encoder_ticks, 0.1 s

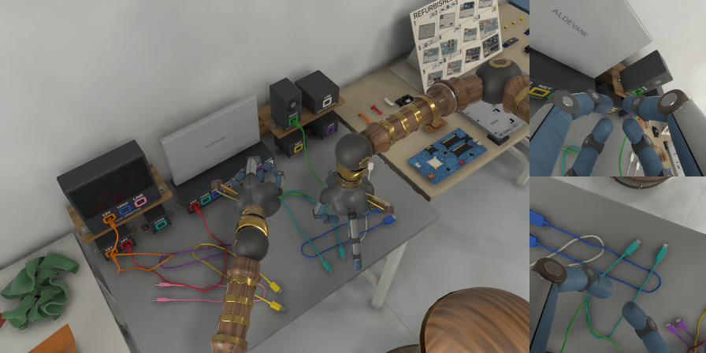R joints 25 77 -96 114 75 -90 26, 536 24 126, -1 -1 -100, 45 89 -1, 23, tips 0 -21 163, 145 0 159, 0 21 162, -146 0 157. L joints 73 54 -102 117 30 -22 -147, 760 143 207, 78 -57 -25, 30 -1 96, 24, tips 0 22 179, 22 0 179, 0 -22 179, -22 0 179. Torso joints 351. Base. Camera 87 520 1184, 52 -31 -80, -56 -83 -5
2335,2920,954,3348,2906,1021,2347,23,0,-21,163,145,0,159,0,21,162,-146,0,157,2883,2666,884,3376,2385,1795,379,24,0,22,179,22,0,179,0,-22,179,-22,0,179,351,0,0,2048

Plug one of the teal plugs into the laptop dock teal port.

2282,2914,938,3325,2891,1042,2266,23,0,-21,163,147,0,157,0,22,163,-145,0,158,2932,2724,850,3367,2472,1861,394,25,0,22,179,22,0,179,0,-22,179,-23,0,179,352,0,0,2048
